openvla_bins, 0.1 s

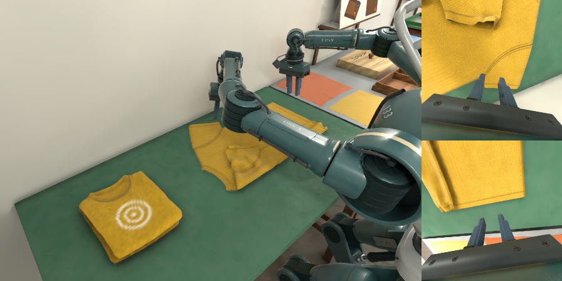R 336 -199 1150, 12 85 52, -64 -33 69, 28. L 38 -88 1028, -13 79 60, -99 -6 -14, 30. Base. Camera 638, -1 -79 -62

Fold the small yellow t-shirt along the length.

126 128 129 129 127 129 65 126 128 129 125 136 137 69 128 128 128
